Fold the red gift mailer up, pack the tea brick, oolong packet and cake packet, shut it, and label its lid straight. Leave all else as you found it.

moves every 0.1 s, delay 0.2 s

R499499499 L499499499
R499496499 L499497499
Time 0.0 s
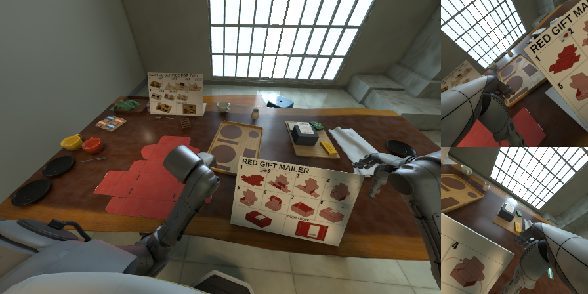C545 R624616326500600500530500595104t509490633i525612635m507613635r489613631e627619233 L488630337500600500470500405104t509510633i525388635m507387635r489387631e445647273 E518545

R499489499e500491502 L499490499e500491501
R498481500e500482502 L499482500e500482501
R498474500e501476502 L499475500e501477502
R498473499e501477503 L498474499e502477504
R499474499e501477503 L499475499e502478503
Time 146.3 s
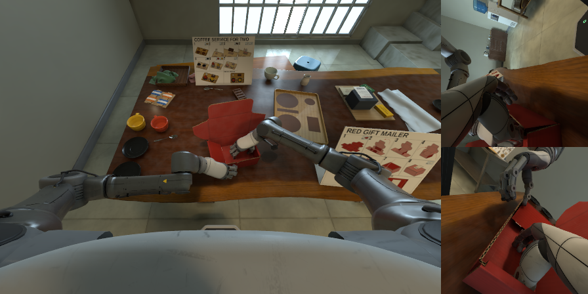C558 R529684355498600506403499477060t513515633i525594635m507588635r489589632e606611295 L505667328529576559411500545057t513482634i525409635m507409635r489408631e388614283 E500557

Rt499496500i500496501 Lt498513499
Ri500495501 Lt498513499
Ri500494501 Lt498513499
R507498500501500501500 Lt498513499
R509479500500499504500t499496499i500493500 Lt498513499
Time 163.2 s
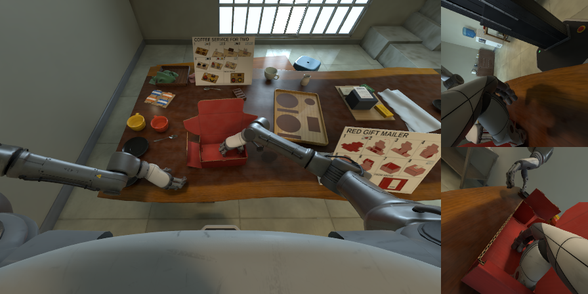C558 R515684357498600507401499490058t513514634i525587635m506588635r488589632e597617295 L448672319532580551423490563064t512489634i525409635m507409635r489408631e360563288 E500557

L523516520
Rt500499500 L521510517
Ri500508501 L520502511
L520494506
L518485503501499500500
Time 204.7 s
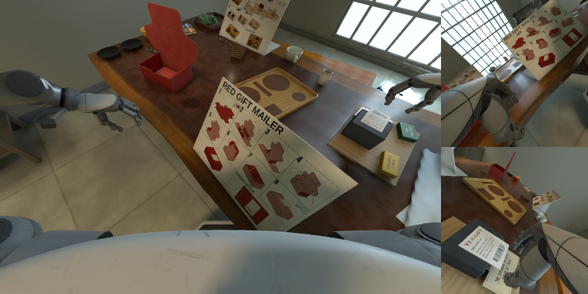C558 R670605363501600500435501576050t513518634i525584636m506584636r488584632e651557268 L419607341516599507411517458049t513482634i525417636m507417635r488416631e348531257 E500557

R500500499
hold
Rt498491500i501513498m500506499r500502500
Rt496472498i501531493m500520497r500513499
Rt493453488i500546484m500544487r500535492
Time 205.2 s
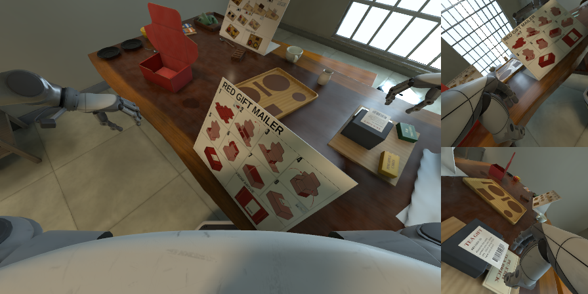C558 R670605363501600500435501576050t513518634i525584636m506584636r488584632e651557268 L418608341516599507411517458049t513482634i525417636m507417635r488416631e348531257 E500557

Rt494457484i499541481m500550479r500546485
Rt497470483m500535483r500540482
Rt499485488i500514490m500515490
Rm500506495r500510492
Rr500507494
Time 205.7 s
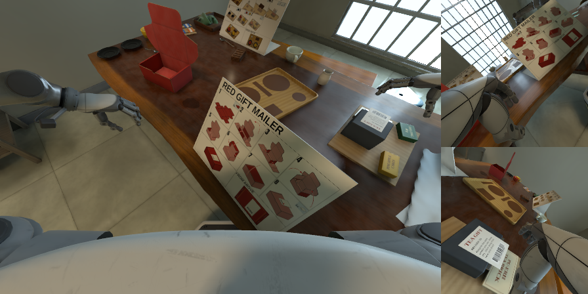C558 R670605363501600500435501576104t506470624i525636617m507636618r488630619e651557268 L418608341516599507411517458049t513482634i525417636m507417635r488416631e348531257 E500557

Rt500499499
R500503505t500504503i500495505m500495505r500496504
R501511517500499500500i500494506m500495505r500496505
R501520521500498500500t501505504i500493506m500495505r500495505
R499526516500498500500t500502501i500497501m500499500r500497503
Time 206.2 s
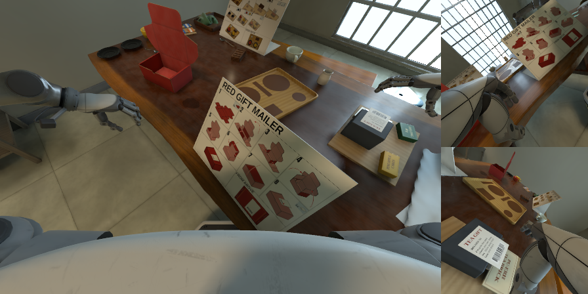C558 R670606364501600500435500576104t506462615i525642613m507641614r488642610e650558270 L418608341516599507411517458049t513482634i525417636m507417635r488416631e348531258 E500557

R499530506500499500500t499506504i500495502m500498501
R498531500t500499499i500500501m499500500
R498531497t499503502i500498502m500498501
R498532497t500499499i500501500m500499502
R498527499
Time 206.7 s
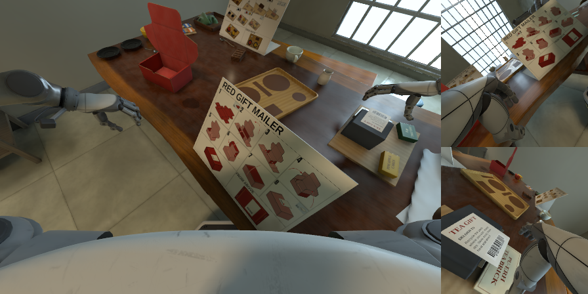C558 R670620371500600499434500575104t506468620i525633619m506636618r488635616e644565281 L418608341516599507411517458049t513482634i525417636m507417635r488416631e348531257 E500557

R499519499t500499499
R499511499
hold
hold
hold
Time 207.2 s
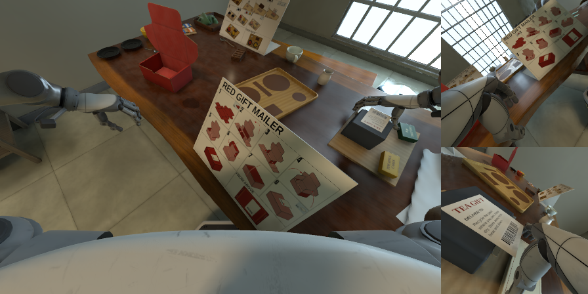C558 R670633370500600500434500575104t506467619i525634619m506635620r488635616e642572282 L418608341516599507411517458049t513482634i525417636m507417635r488416631e348531257 E500557

hold
R504499503501500499500t500502503i500499501m500498502r500498502
R508499507503500498500t500503504i500499500m500499500r500497503
R509499509503500497500t500507505i500497502m500497501
R508499508502500496500t500501502m500498502
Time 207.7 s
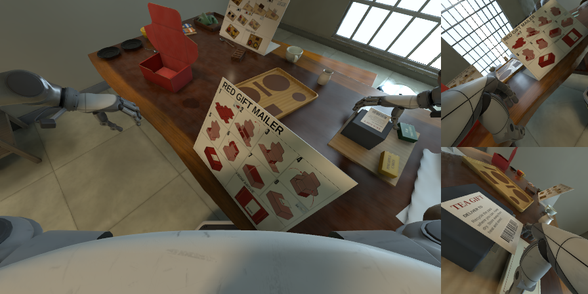C558 R672633372501600501434500575104t506468621i525634620m506634621r488634617e642572284 L418608341516599507411517458049t513482634i525417636m507417635r488416631e348531257 E500557

R505498504t499503501i500499501m500498501
R501498500501500499500t499507503i500497501m500497501
Rt500498499i500501499m500499500
Rt499501501i500499501m500499501
R499499499t499494498i500503500m500501501r500498501
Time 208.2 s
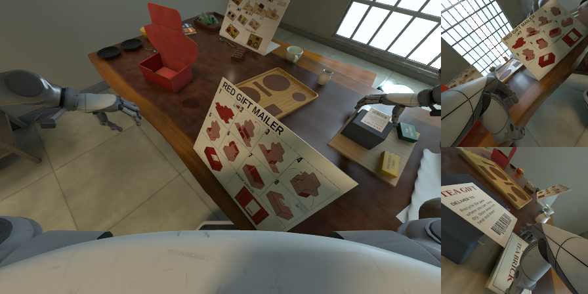C558 R675633375504600504433500575104t507475625i525630622m506631622r488632619e639570289 L419608341516599507411517458049t513482634i525417636m507417635r488416631e348531257 E500557

R499500499t500502501i500498503m500497503r500494504
R499501499t501506502i500494505m500494506r500491506
Rt501510504i500490507m500490507r500489508
Rt501509503i500489507m500489507r500489507
Rt500499500i500489507m500494503r500502499
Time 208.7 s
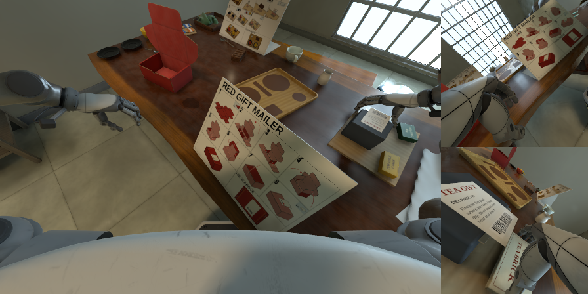C558 R675634375504600504434500575104t507475626i525628625m506627627r489626623e639570289 L418608341516599507411517458049t513482634i525417636m507417635r488416631e348531257 E500557

Rt498499499i500497500m500498499r500496501
Rt498508504i500495501m500497499r500496501
R500499498t498521508i500493501m500496500r500496501
R500491499t498520507r500497501
R499483499t499523507i499488505m500489505
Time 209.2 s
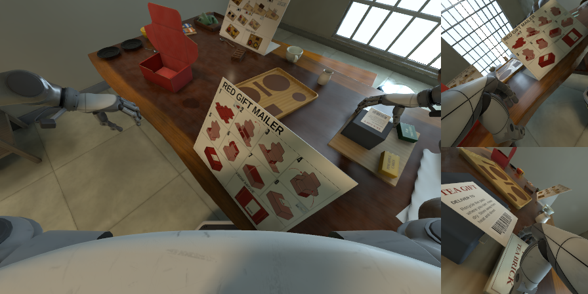C558 R675634375504600504434500575104t507476627i525621629m506621629r489621626e638570289 L418608341516599507411517458049t513482634i525417636m507417635r488416631e348531257 E500557

R499468499t500529505i499482507m500485506
R499456499t500529505r500496501e509480493
R499449499t500529505i499483506r500496501 L499499498
R498450498t500528506
R493454493t500528506
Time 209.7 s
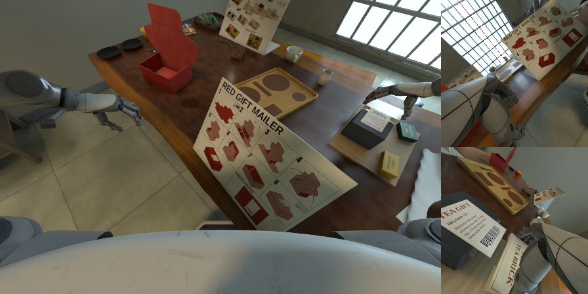C558 R675619375505600504434500575104t508479627i525620631m507620633r489621626e642566286 L418608341516599507411517458049t513482634i525417636m507417635r488416631e348531257 E500557

R488459488t500528506m499487502
R490474489t500528506
R495489495t500528506r500496502
Rt500528506
Rt500528506i499483505m500488502r500495502
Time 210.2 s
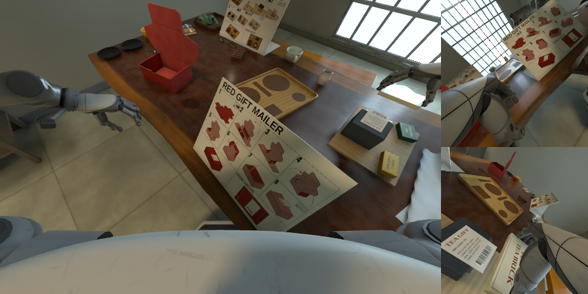C558 R672601372505600504434500575104t508480627i525621631m507620633r489621626e648557277 L419608341516598507411517458049t513482634i525417636m507417635r488416631e348531258 E500557

Rt500528506r500494502
Rt500528506
R500497498t500529506i499484505r501493502
Rt500529506
Rt500529506
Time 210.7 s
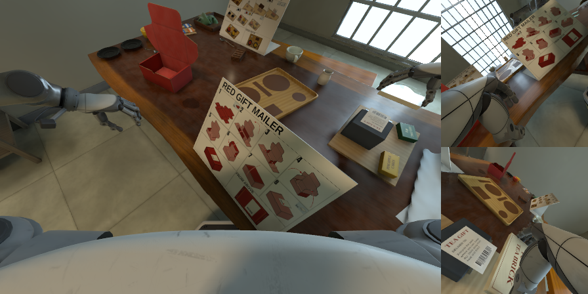C558 R671601372504600504434500575104t508480627i525621631m507620633r489621627e647557277 L418608341516599507411517458049t513482634i525417636m507417635r488416631e348531257 E500557

Rt500529506
R499498498t500529506
Rt500529506m499489502
R499497499t500529506i499485505 L499498499
R499493499t500530506r500493503e499493503 L499495499e500497502
R499487499t500530506r500492503e499488502 L499489499e500491502
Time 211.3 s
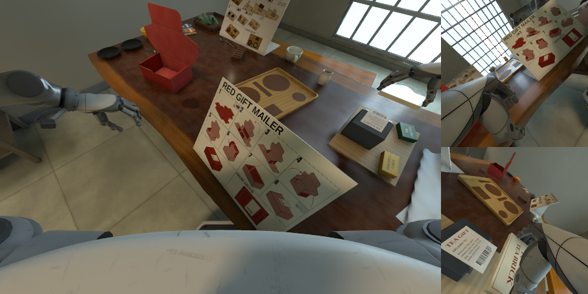C558 R671601372504600504434500575104t508480627i525621631m507620633r489621627e648557277 L418608341516599507411517458049t513482634i525417636m507417635r488416631e348531257 E500557

R500481498t500529506e499483502 L499484499e500485502
R499478498t500529506r500490503e499481503 L499479498e500482502
R499473499t500530506e499477503 L500474499e500479501
R499474499t500530506m499489501e499479503 L500475499e500480501
R499478499t500530506e499482503 L499480499e500483502
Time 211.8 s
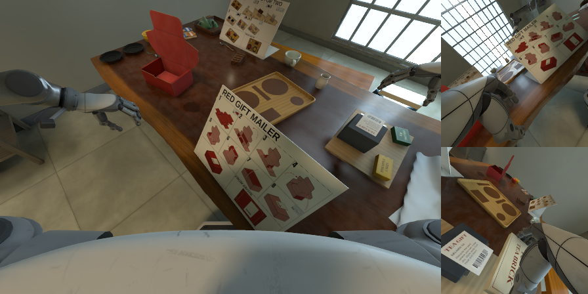C558 R671600372504600504434500575104t508480628i525622630m507621633r489621627e648558277 L418607341516599507411517458049t513482634i525417636m507417635r488416631e348532257 E500557

R499480499t500530506i499485505e499482503 L499480499e500483502
R499481499t500530506r501490503e499482503 L499481499e500484502
R499480498t500530506e499483502 L499481499e500484502
R499480498t500530506r501489503e499483502 L500482499e500484502
R499481499t500531506e499483503 L500483499e500485503
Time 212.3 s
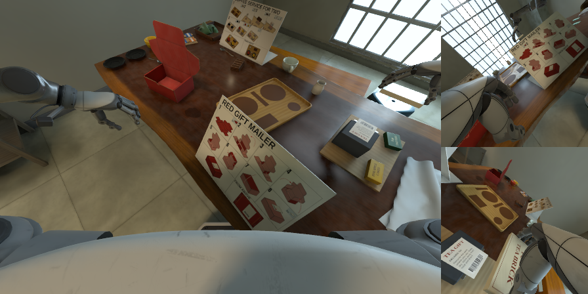C558 R672599372504600504434500575104t508480628i525622630m507621633r489621627e648556277 L418606341516599507411517458049t513482634i525417636m507417635r488416631e348531257 E500557

R499482499t500531506e498484503 L499483499e500485502
R499480499t500531506e498483503 L499482499e500483502
R499478498t500531506m500490501e499481503 L499480498e500482502
R499479498t500531506i499486505e499480503 L499480498e500482502
R499479498t500531506e499480503 L499480499e500482502
